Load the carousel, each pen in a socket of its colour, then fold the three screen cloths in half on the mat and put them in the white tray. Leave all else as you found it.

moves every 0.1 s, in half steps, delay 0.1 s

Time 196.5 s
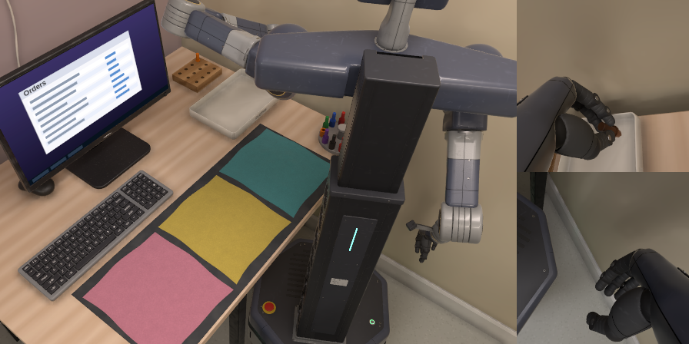C549 R648837457495596471514530595030t515524625i521569625m504569625r488570622l472572609e624722405 L535749576501600503474503404003t515462624i523444625m505444626r490457556l478458551e463663520

L584500455500528500500
L584500455500528498500e526518539
L584500453502528498500e535514543
L584500453502530500500t499490497
L584500453502530500500
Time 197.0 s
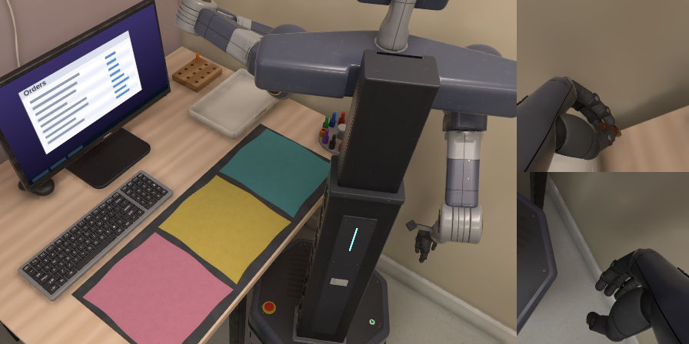C549 R648837457495596471514530594030t515524625i521569625m504569625r488570622l472572609e624722405 L558749564502600503449504414003t515462624i523444625m505444626r490457556l478458551e471668532

L584500453502528500500
L582500455500528500500e556516548
L580500456500526500500e566508549
L576502454502522500500e565514545
L572502455502518498500
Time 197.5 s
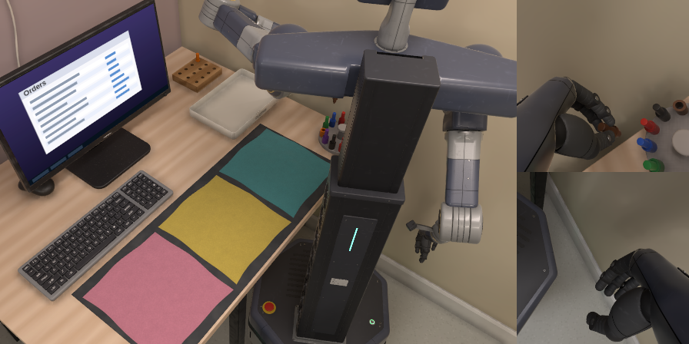C549 R648837457495596471514530594030t515524625i521569625m504569625r488570622l472572609e624722405 L579749553502600504430504428003t515462624i523445625m505444626r490457556l478458551e484672543

L564502456500510498500
L556500457
L547504463e564526523
L540510468e557522518
L525520478
